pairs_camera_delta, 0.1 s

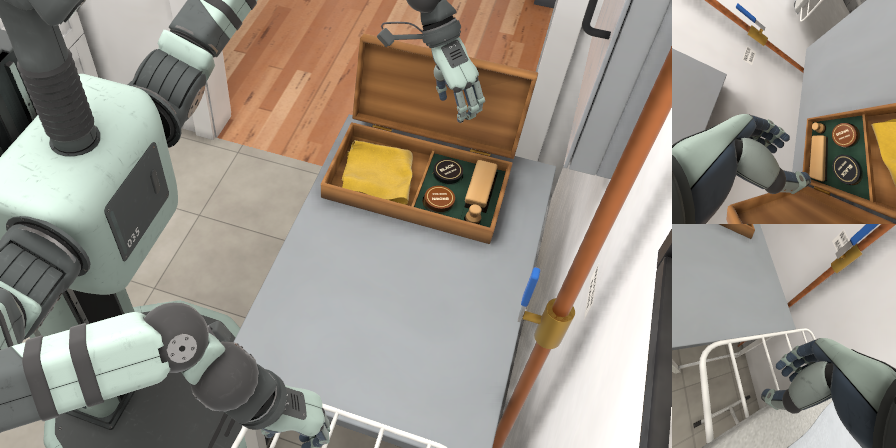R -62 260 909, -21 63 75, 97 2 26, 30, tips 13 18 105, 17 61 106, 3 61 105, -11 61 102. L 203 -206 1248, 12 58 81, -48 -68 56, 48, tips 12 -9 105, 18 -69 105, 3 -69 106, -10 -70 103. Base. Camera 1049, 1 -62 -78

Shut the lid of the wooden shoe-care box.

R: position x=+0 y=+0 z=+0 grip=+1 thumb thumb_x=+0 thumb_y=+0 thumb_z=+0 index index_x=+0 index_y=+1 index_z=-1 middle middle_x=+0 middle_y=+0 middle_z=+0 ring ring_x=+0 ring_y=+0 ring_z=+0 | L: position x=-21 y=-38 z=-20 rotation rx=+1.4 ry=+10.2 rz=+10.5 grip=+1 thumb thumb_x=+0 thumb_y=+1 thumb_z=+0 index index_x=+0 index_y=+0 index_z=+0 middle middle_x=+0 middle_y=+0 middle_z=+0 ring ring_x=+0 ring_y=+0 ring_z=+0 | base forward=+0 left=+0 turn_left=+0.0
